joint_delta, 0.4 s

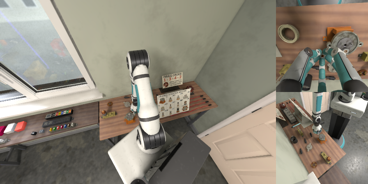R joints 27 43 130 1 6 -37, 380 -159 115, 1 0 -100, 99 15 1, 15, tips 0 -14 147, 16 -5 147, 10 13 146, -9 12 147, -13 -4 146. Torso joints 866. Base. Camera 1 135 1008, 49 -42 -77, -65 -76 0

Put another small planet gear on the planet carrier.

R405474540517489585485t500512493i482504490m490486491r511488491l513504493 B500500500
